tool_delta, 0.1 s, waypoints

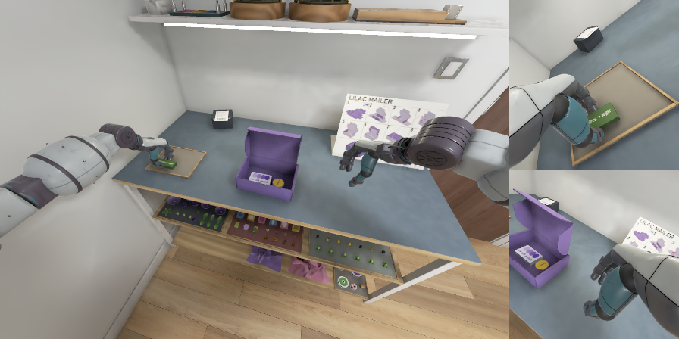R 316 440 421, -20 98 1, 3 0 100, 50, tips 21 23 153, 30 93 155, 6 93 155. L -435 600 655, 0 100 0, -30 0 -95, 34, tips 22 -31 153, 30 -86 154, 5 -86 154. Base. Head 0 45. Camera 1447, 0 71 71, 100 0 0

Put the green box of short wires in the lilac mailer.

R500500501500501500501t500500500i500501500m500499500 L500500460501500499486t501484496i500511497m500506498 B500500500 E495500
